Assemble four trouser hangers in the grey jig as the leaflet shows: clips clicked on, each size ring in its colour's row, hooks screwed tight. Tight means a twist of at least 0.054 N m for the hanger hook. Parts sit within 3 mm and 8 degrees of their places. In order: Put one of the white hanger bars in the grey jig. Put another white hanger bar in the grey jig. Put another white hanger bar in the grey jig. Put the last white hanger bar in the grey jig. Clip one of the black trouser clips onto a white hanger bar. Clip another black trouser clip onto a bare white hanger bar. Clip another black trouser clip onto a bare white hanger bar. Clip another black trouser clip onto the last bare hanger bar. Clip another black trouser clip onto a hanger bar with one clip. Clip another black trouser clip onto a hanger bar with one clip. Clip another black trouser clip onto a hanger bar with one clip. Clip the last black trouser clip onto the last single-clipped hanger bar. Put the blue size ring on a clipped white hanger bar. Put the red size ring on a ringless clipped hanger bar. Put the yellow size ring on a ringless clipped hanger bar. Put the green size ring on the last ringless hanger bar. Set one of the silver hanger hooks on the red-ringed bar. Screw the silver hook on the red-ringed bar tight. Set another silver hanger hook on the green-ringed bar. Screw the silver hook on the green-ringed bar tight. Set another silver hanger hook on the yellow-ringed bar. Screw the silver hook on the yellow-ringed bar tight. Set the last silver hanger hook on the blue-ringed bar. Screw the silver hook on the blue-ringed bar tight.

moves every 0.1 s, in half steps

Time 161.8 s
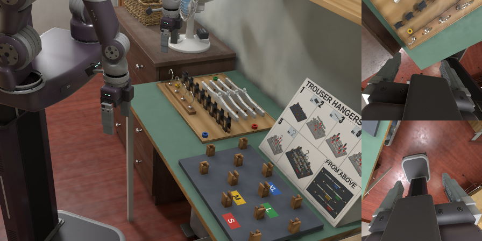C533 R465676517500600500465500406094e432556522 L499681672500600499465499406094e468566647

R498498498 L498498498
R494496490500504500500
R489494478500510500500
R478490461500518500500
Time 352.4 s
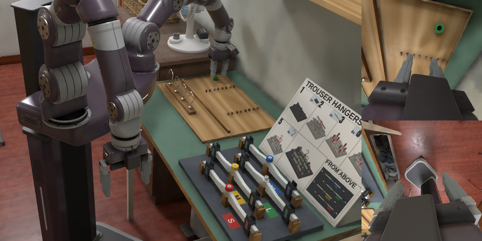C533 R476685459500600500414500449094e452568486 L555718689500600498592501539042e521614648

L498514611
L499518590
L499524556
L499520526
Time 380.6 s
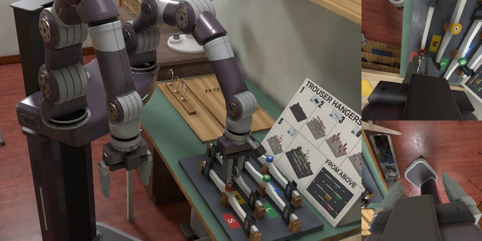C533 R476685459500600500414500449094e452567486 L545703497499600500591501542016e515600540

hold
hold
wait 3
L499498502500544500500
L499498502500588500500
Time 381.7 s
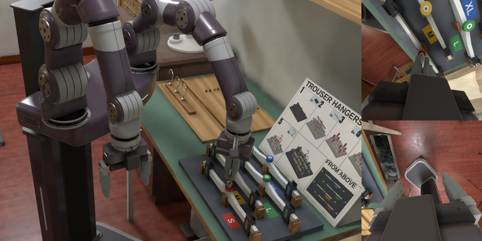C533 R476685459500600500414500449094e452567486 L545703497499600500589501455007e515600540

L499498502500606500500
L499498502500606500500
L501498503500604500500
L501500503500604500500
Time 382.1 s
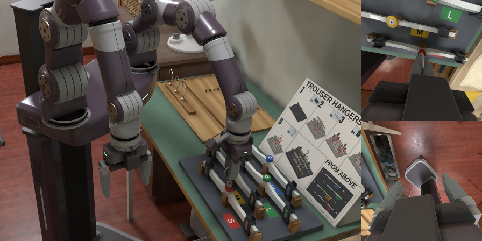C533 R476685459500600500414500449094e452567486 L545703497499600500532500405007e515600540

L499500502500606500500
L499498502501606498500
L499498502501606498500
L499498502500604500500
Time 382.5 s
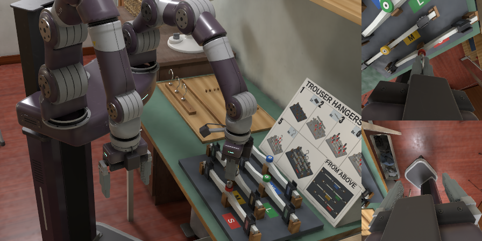C533 R476685459500600500414500449094e452567486 L545703497499600500455500411007e515601540

L499498502500604500500
L499498502500606500500
L499498502498606499500
L499498502498604499500
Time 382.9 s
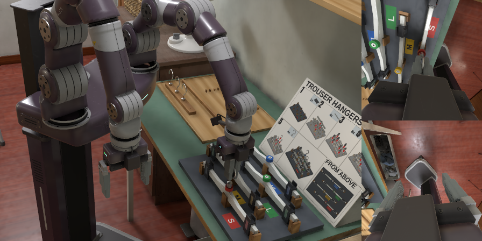C533 R476685459500600500414500449094e452567486 L545703497499600500405499468007e515600540

L499498502500604500500
L500498500500606500500
L499498502498606499500
L499498502498604499500
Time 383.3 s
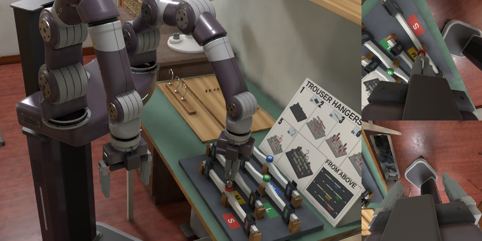C533 R476685459500600500414500449094e452567486 L545703497499600500410499544007e515600540

L499498502500604500500
L499498502500606500500
L499498502498606499500
L499500502498604499500
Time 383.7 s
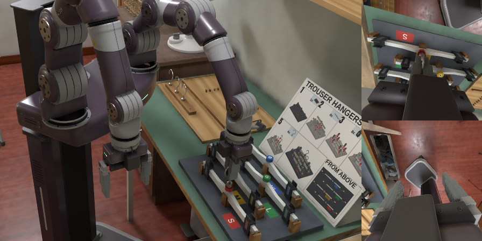C533 R476685459500600500414500449094e452567486 L545703497499600500467500594007e515600540

L499498502500604500500
L499498502500606500500
L499498502500606500500
L499498502498598499540
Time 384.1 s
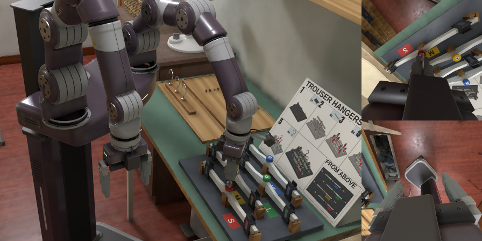C533 R476685459500600500414500449094e452567486 L545703497499600500543500590007e515601540

L499500502498562499540
L498500504500522500537
L498498504
hold
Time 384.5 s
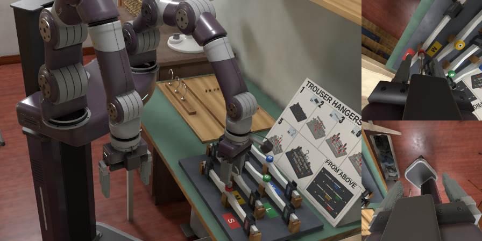C533 R476685459500600500414500449094e452567486 L545704497499600500566501575047e515601540

hold
hold
hold
L499498502500494500500
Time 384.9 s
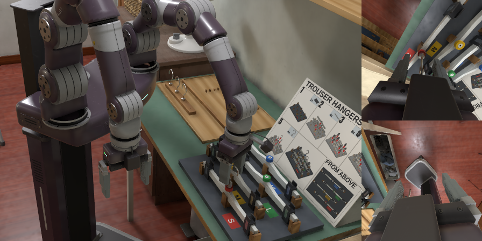C533 R476685459500600500414500449094e452567486 L545704497499600500566501575056e515601540

L499498502500458500500
L499498502500418500500
L499498502500398500500
L499498502500394500500
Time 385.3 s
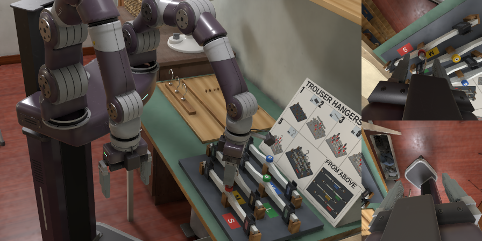C533 R476685459500600500414500449094e452567486 L545703497499600500521500598056e515601540

L498498504500394500500
L498498504500394500500
L499498502500394500500
L499500502500396500500
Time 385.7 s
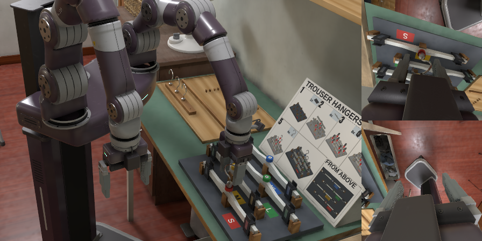C533 R476685459500600500414500449094e452567486 L545703497499600499446500584056e515600540

L499500502500396500500
L498498504500394500500
L499498502500394500500
L499498502500396500500
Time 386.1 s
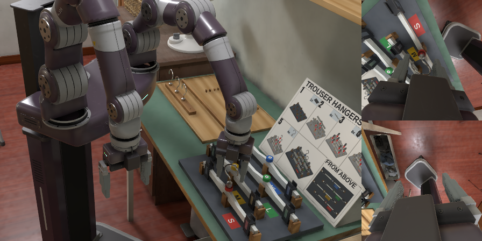C533 R476685459500600500414500449094e452567486 L545704497499600499402500521056e515600540

L499498502500396500500
L499498502500394500500
L499498502500394500500
L498498504500396500500
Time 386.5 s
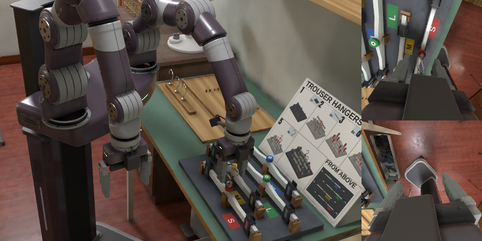C533 R476685459500600500414500449094e452567486 L545704496500600500416500446056e515601539

L498498504500396500500
L499498502500396500500
L499498502500394500500
L499498502500394500500
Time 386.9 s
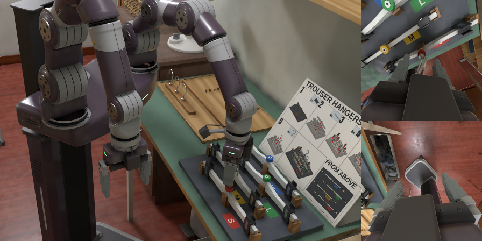C533 R476685459500600500414500449094e452567486 L545704497499600501478501403056e515601539

L501498503498394499500
L501498503498396499500
L498498504500396500500
L497498503500396500500
